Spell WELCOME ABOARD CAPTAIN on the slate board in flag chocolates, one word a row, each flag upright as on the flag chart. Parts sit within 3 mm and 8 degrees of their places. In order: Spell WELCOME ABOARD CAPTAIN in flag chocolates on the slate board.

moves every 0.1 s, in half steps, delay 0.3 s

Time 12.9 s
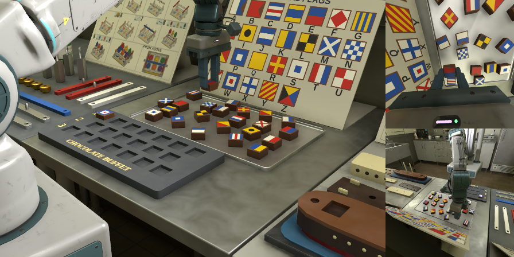C524 R508591525500600500425501433029e478506448

R397498428499586502500
R397498428499586502500
R397500428499586502500
R397502428500586500500
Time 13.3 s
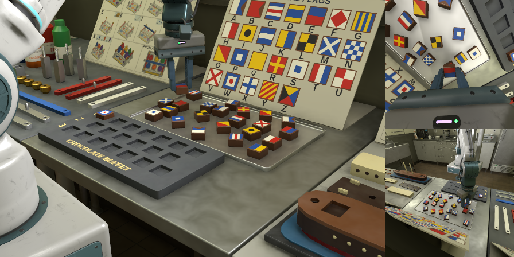C524 R488589512500600500402500481029e468486441

R400506430500584500500
R413510440499572502500
R435514454499556502500
R462516474500532500500
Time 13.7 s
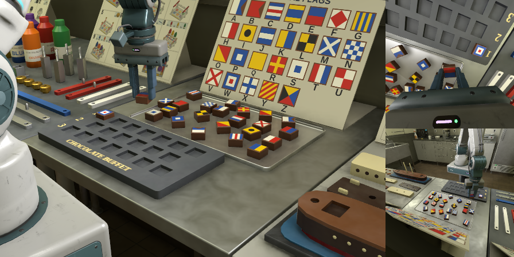C524 R467589497501600500408500540029e452473436

R484516488500514500500
R497510498
R500506500
hold
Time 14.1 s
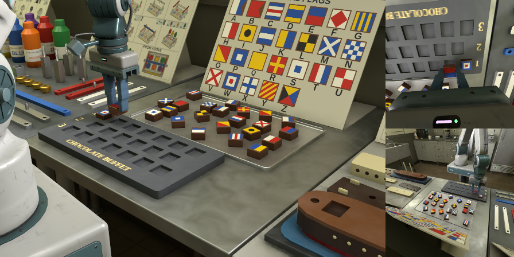C524 R456592489500600500426500568029e442468433

hold
hold
R500510500
R500520500500498500500
R500526500
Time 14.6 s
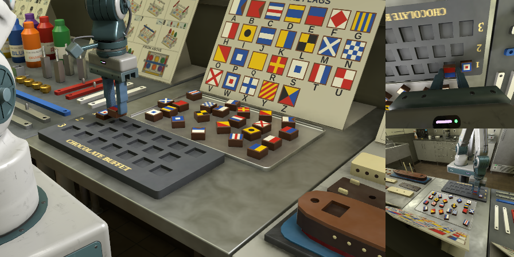C524 R455593489500600500427500568029e441468434

R500524500
R500518500
R500512500
hold
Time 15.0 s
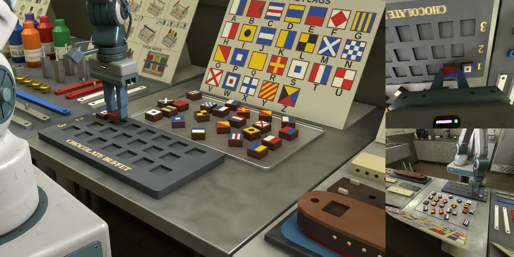C524 R455597489500600500426500568029e442470436

hold
R500502500500500500510
R500502500500500500509
hold
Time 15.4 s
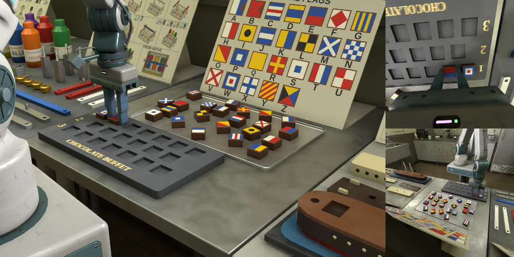C524 R455599489500600500426500568029e442471437

hold
R501494498
R501486498
R503476500
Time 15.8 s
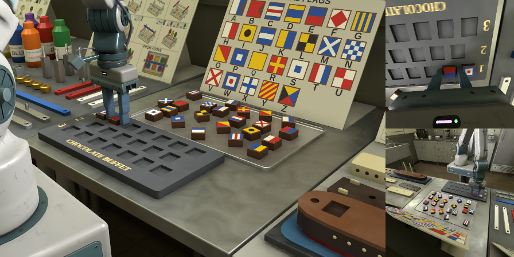C524 R455599490500600499426500568038e442472437

R504468501500502500500
R525468506500508500500
R556474512500520500500e514498495
R596484519500532500500e530512507
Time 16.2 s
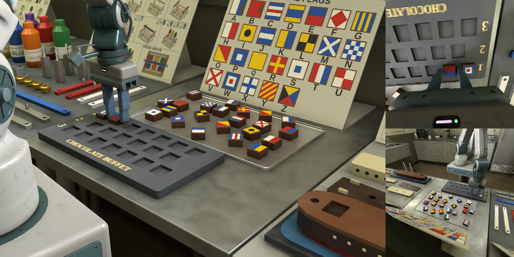C524 R456597489500600500426500568038e442470436

R624494525500540500500e544526518
R638500528500544500500
R643506529500546500500
R630510527500544500500
